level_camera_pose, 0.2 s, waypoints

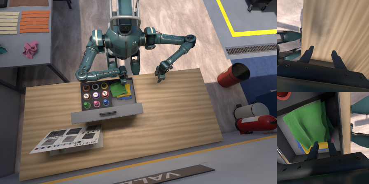R -20 1209 483, 2 99 -14, -16 14 98, 30. L 279 1092 500, -1 100 -2, 17 -2 -99, 60. Base. Camera 1287, 9 94 32, 99 -10 0
R495802371502599486484514598030 L570773375499600498517498401060 B500500500

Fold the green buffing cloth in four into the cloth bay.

R494806371502599486484514598030
